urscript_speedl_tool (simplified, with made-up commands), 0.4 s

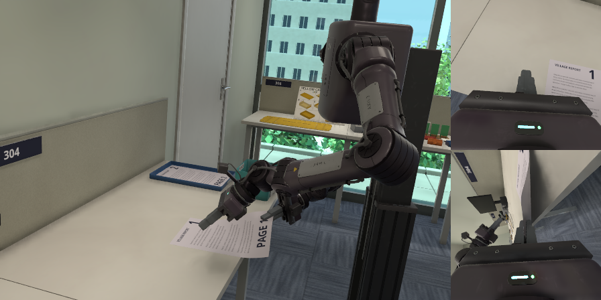R 174 539 1270, -81 35 -47, 30 94 18, 2. L -14 483 1066, -68 73 5, 7 0 100, 0. Base. Camera 602, 2 25 97, 100 -9 0

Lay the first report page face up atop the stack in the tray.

right: speedl(in_tool([0.000, -0.094, -0.021, 0.00, 0.00, 0.00]), a=5)
right: rq_move(255)
left: speedl(in_tool([0.000, 0.000, 0.000, 0.00, 0.00, 0.00]), a=5)
left: rq_move(252)
set_base([0.000, 0.000, 0.000])
